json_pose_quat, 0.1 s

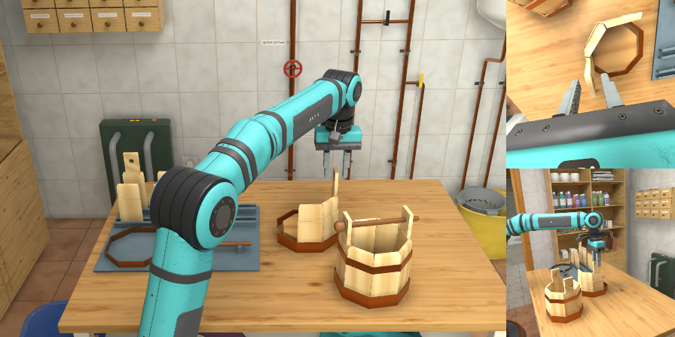R 737 -379 190, -1 -1 -100, -6 100 -1, 35. Camera -487 -275 829, 89 8 -46, 8 -100 -2
{"arm": {"position": [0.737, -0.379, 0.190], "rotation": [0.004, 0.032, -0.999, 0.003], "gripper": 0.035}}

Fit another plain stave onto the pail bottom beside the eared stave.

{"arm": {"position": [0.737, -0.375, 0.242], "rotation": [0.004, 0.038, -0.999, 0.002]}}
